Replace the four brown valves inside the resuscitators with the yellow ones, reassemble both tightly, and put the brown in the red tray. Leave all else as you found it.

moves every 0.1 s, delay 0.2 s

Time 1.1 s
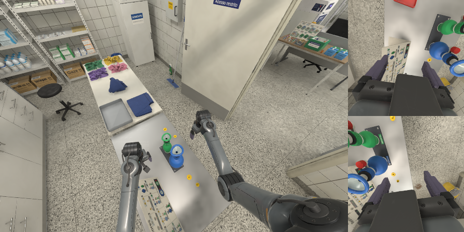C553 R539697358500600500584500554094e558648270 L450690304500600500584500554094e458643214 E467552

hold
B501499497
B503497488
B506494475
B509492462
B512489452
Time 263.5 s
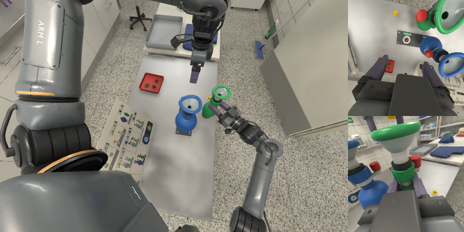C568 R545635325439514578579500561038e559630203 L519608345500600500482500402094e447522333 E549567

L500558501500504499465e507528511
L500559499500505499500e506535513
L500559498500505500500e506541513
L500558498501505500500e507540510
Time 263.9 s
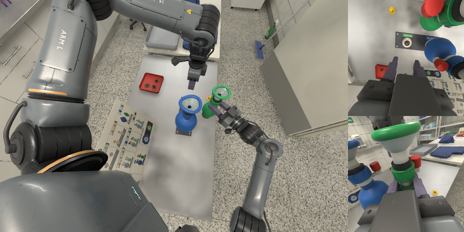C568 R545635325439514578579500561038e559630203 L519634346500600499475499403038e451537340 E549567

L500557498501504499500e509535506
L500552498500503499500
L500541499500502500500
L500529500500502500500e503523502
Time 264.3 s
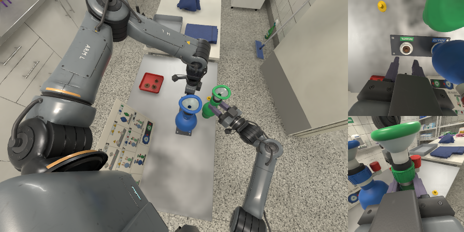C568 R545635325439514578579500561038e559630203 L519656345500600500470500405038e454549342 E549567

L500517500e499517502
L499510501
hold
hold
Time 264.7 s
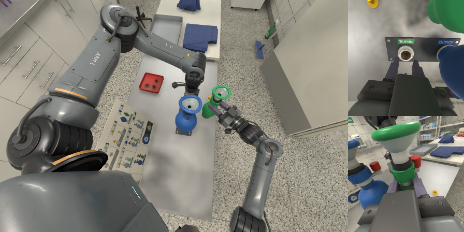C568 R545635325439514578579500561038e559630203 L519668345500600499468499405038e457559343 E549567

hold
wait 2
L501509500
L501518499
L500517499
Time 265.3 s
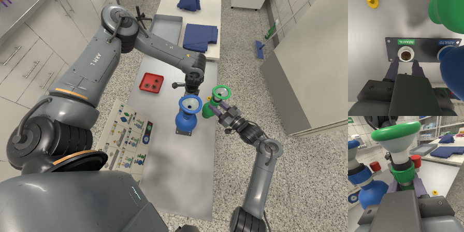C568 R545635325439514578579500561038e559630203 L519668345500600500468500405038e457560343 E549567

L500512500
L500508501
L500506501
hold
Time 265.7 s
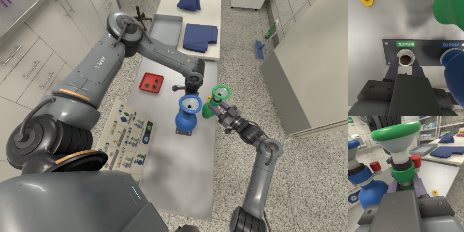C568 R545635325439514578579500561038e559630203 L519675344500600500468499405038e458564343 E549567

hold
L501500500500500500462
hold
hold
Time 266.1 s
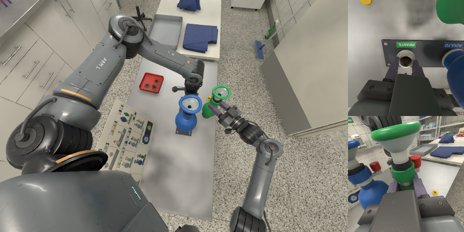C568 R545635325439514578579500561038e559630203 L519677345500600500468499405038e459565342 E549567

hold
hold
hold
hold
